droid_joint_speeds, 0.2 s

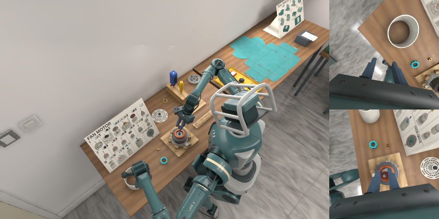R joints 100 31 -93 125 -92 62 22, 349 19 961, 13 43 -89, 96 -27 1, 21. L joints 122 93 -109 122 -85 102 -128, 320 414 961, 0 0 -100, 39 -92 0, 43. Torso joints 337. Base. Camera -11 625 2147, 35 -46 -82, -83 -56 -4

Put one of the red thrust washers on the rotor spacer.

[-0.17, -0.01, -0.15, 0.03, -0.28, -0.11, 0.05, 0.82, 0.00, 0.00, 0.00, 0.00, 0.00, 0.00, 0.00, 0.61, 0.000, 0.000, 0.000, 0.00]
